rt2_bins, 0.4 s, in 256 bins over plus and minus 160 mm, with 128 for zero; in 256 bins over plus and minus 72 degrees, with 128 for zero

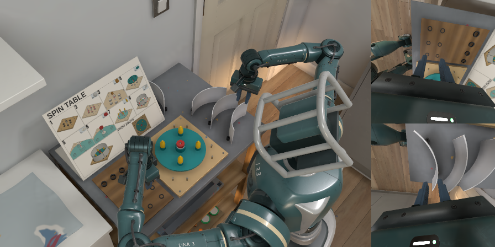R 338 -315 151, 0 0 -100, 99 13 0, 24. L 438 194 159, 0 0 -100, 96 -29 0, 31. Base. Camera 12 646 1282, 31 -52 -80, -84 -54 2

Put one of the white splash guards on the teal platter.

0 138 139 108 128 128 116 200 138 192 136 128 128 128 183 128 128 128
